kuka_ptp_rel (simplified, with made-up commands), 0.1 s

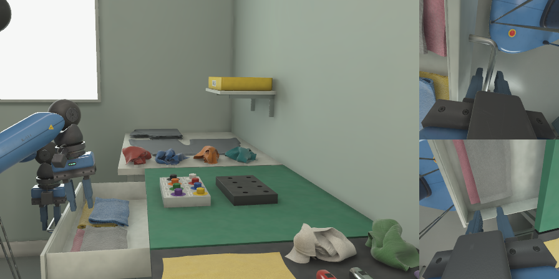R joints -38 -9 124 -5 -108 -53, 336 -38 862, 14 0 -99, 99 0 14, 30. L joints -2 -34 116 0 -82 -89, 217 210 723, 1 0 -100, -100 1 -1, 26. Torso joints 682. Base. Camera 450 -1079 1181, 19 97 -15, 98 -19 1

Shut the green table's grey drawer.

R: PTP_REL {A1 -0.03, A2 -0.05, A3 0.07, A4 -0.01, A5 0.00, A6 0.03}
R: GRIP(30.2)
L: PTP_REL {A1 -0.04, A2 -0.06, A3 0.05, A4 -0.01, A5 0.03, A6 0.04}
L: GRIP(3.0)
